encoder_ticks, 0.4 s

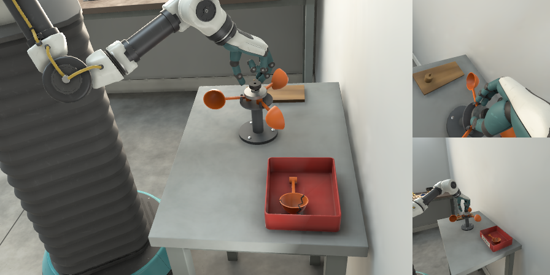R joints 6 27 106 19 -74 15, 474 -373 148, 0 0 -100, 99 -13 0, 29, tips 16 24 125, 24 68 126, 7 68 125, -10 40 66, -21 39 59. Torso joints 451. Base. Camera 112 -1187 635, 22 78 -59, 93 -35 -13
2118,2360,3253,2267,1201,2217,29,16,24,125,24,68,126,7,68,125,-10,40,66,-21,39,59,451,0,0,2048

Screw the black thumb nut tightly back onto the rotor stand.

2087,2455,3247,2397,1256,2165,27,16,26,125,24,68,126,6,68,125,-10,41,66,-21,39,59,451,0,1,2049
